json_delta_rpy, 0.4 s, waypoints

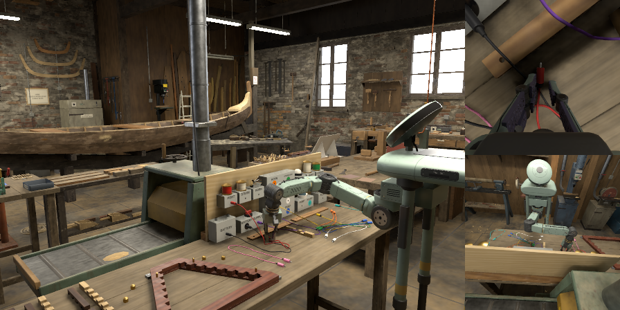R 679 274 23, 19 -13 -97, -59 -81 -1, 23. Base. Camera -392 1554 698, 71 -68 -16, -70 -72 -2

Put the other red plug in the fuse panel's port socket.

{"arm": {"position": {"x": -0.1, "y": 0.1, "z": -1.7}, "rotation": {"roll": -0.2, "pitch": 0.3, "yaw": 0.0}, "grip": 0.07}}
